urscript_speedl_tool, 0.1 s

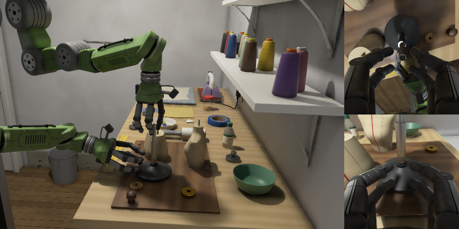R -95 453 827, 96 29 -5, -5 0 -100, 25, tips 18 -21 146, 18 21 147, -18 21 147, -18 -21 147. L -60 335 831, -1 100 0, -39 0 -92, 27, tips 18 22 147, 18 -22 147, -18 -22 147, -18 22 146. Base. Camera 1410, 1 33 94, 100 -4 0

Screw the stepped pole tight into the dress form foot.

speedl(in_tool([0.000, 0.000, 0.000, 0.00, 0.00, 0.00]), a=5) # right
rq_move(204) # right
set_thumb([0.000, 0.000, 0.000]) # right
set_index([0.000, 0.000, 0.000]) # right
set_middle([0.000, 0.000, 0.000]) # right
set_ring([0.000, 0.000, 0.000]) # right
speedl(in_tool([0.000, 0.000, 0.119, 0.00, 0.00, 0.00]), a=5) # left
rq_move(198) # left
set_thumb([0.000, 0.000, 0.000]) # left
set_index([0.000, 0.000, 0.000]) # left
set_middle([0.000, 0.000, 0.000]) # left
set_ring([0.000, 0.000, 0.000]) # left
set_base([0.000, 0.000, 0.00])
